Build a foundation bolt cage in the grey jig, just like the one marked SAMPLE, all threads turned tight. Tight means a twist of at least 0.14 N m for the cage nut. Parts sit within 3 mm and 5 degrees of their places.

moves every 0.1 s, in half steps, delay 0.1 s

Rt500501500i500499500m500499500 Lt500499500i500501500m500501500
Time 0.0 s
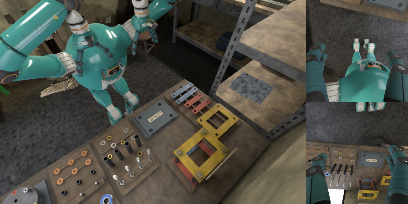C553 R437600376500600500569500572126t500425646i512574647m488574647e379571340 L487609421500600501431501428126t500575645i512426647m488426647e526574480

R500498500t500509500i500491500m500491500 L500498500t500491500i500509500m500509500
R500496500t500512500i500488500m500488500 L500496500t500488500i500512500m500512500
R500496500t500511499i500489499m500489499e506504497 L500496500t500489500i500511500m500511500
Rt500508499i500490499m500490499 Lt500492500i500511500m500511500
Rt500506500i500489500m500489500 Lt500494500i500511500m500511500
Rt500506500i500488500m500488500 Lt500494500i500511500m500511500
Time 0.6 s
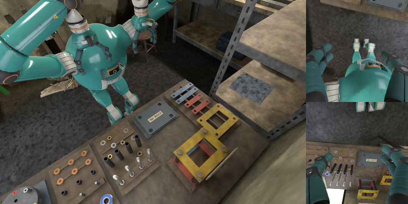C553 R437599376500600500569500572103t500439645i512559647m488559647e380572340 L487608421500600501431501428104t500561646i512441647m488441647e526573480

Rt500506500i500488500m500488500 Lt500494500i500511500m500511500
Rt500507500i500488500m500488500 Lt500493500i500511500m500511500
Rt500508500i500488500m500488500 Lt500492500i500511500m500511500
R500496500t500509500i500488500m500488500 L500498500t500492500i500511500m500511500
R499488502t500509500i500488500m500488500e514504492 L499488502t500491500i500512500m500512500e507504488
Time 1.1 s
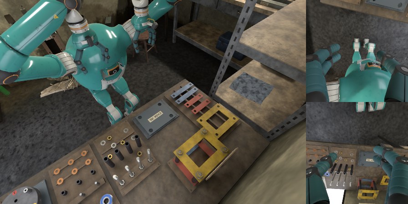C553 R437599376500600500569500572075t500449646i512541647m488541647e380572340 L487608421500600501431501428076t500551646i512458647m488458647e526573480

R499476502t500509500i500488500m500488500e524502486 L499474502t500491500i500512500m500512500e512502479
R500466500t500509500i500489500m500489500e522488489 L500464500t500491500i500505500m500505500e509492480
R499454502498500499500t500511500i500495500m500495500e513472498 L499454502498500499500t500489500i500506500m500506500e504482481
R498446503t500512500i500496500m500496500e506460506 L497448501t500488500e501476482
R498448503t500512500e498456508 L497450501t500499499i500503499m500503499e499472486
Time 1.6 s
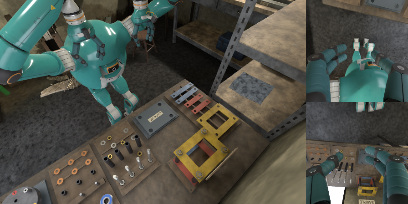C553 R437591376500600499569500572045t500463646i512525647m488525647e385569338 L487600422500600500431500428050t500537646i512471647m488471647e528572476

R498454499t500504499i500495499m500495499e493456508 L499454502t500493498i500507498m500507498e498468492
R498458499500500500500t500511496i500489497m500489497e493458505 L499458502t500487496i500511497m500511497e495464497
R499458502t500503500i500501500m500501500e494458506 L499458502501500498500t500496500i500499500m500499500e494462499
R499454502498500499500t500507499i500498499m500498499e492454510 L499454502t500498500i500499500m500499500e491462500
R499458502t500498502i500505502m500505502e493458508 L500458500498500499500t500503502i500494502m500494502e492462502
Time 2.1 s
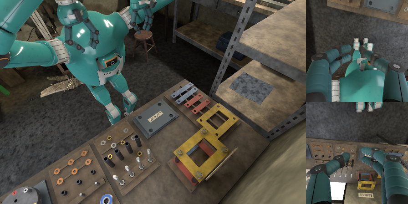C553 R436577377501600499569500572023t500478644i512518645m488518645e383556340 L486587422501600500431501428027t500524644i512480645m488480645e527562474

R499460502e493458508 L500458500e492462507
R500458500e491458511 L499458502e489460508
R500458500i500502500m500502500e489458512 L497460501i500499500m500499500e487462507
R500460500e490460513 L498462499e484464507
R501464498e489462515 L501464498e482462513
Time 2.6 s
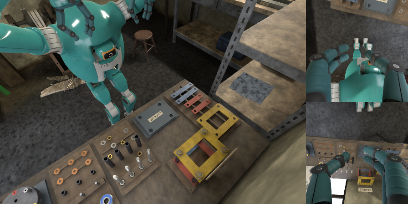C553 R436565377501600499569500572029t500476646i512522647m488522647e381544343 L486574422502600499431501428036t500527646i512474647m488474647e524552475

R505476496502500501500e484466516 L505476496502500501500e480464519
R507492495e489480512 L506492494503500502500e486480513
R507504492502500501500 L507504495503500504500
hold
hold
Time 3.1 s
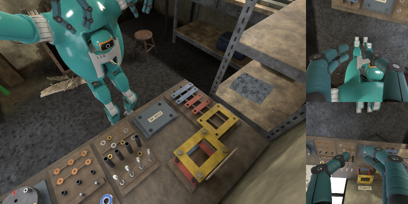C553 R437560376500600500569500572030t500476646i512523647m488523647e379537347 L487570422500600501430500428036t500527646i512474647m488474647e520545478

R498492503500500500500 L497492501
R497494505500500500500
R499498502 B501500499
B510503493
B525506483
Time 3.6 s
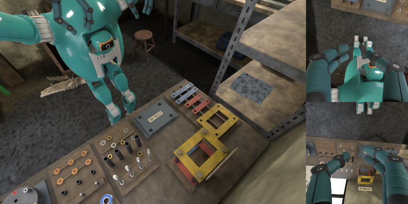C553 R437560376500600500569500572030t500476646i512523647m488523647e379538346 L487570421499600501430500428036t500527646i512474647m488474647e521546477

B540509474
R511502492 B548512468
B549512468
B543510472
B531507479
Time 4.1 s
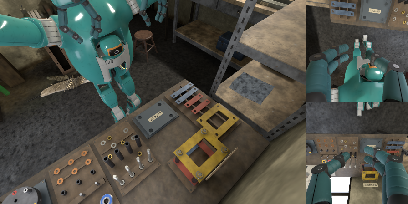C553 R448561361499600501576500565030t500476646i512523647m488523647e386538338 L502570402499600501424500435036t500527646i512474647m488474647e540546455

B514503490
hold
hold
hold
hold
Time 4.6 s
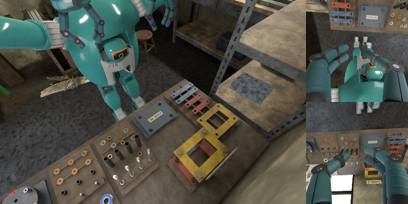C553 R450560356500600500578500562030t500476646i512523647m488523647e389537335 L505569394500600501421500438036t500527646i512474647m488474647e546545446

hold
hold
hold
hold
hold
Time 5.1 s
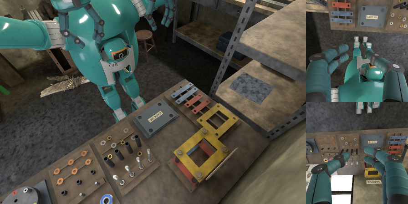C553 R450560356500600500578500562030t500476646i512523647m488523647e388537335 L505570394500600501421500438036t500527646i512474647m488474647e546545446

hold
hold
R504504500501502498500
R511510497505506496500
R517516494507510492500e501518489
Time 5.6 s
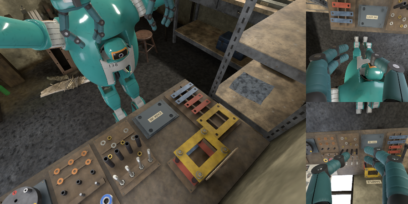C553 R451561356500600501579499562030t500476646i512523647m488523647e389538334 L505570394500600501422500438036t500527646i512474647m488474647e546545446

R523520492509512491500e502522488
R530524492510514490500e506528485
R535528490512518486500e503534483
R539536487518522485500e500542479
R543536485519526483500e496546479
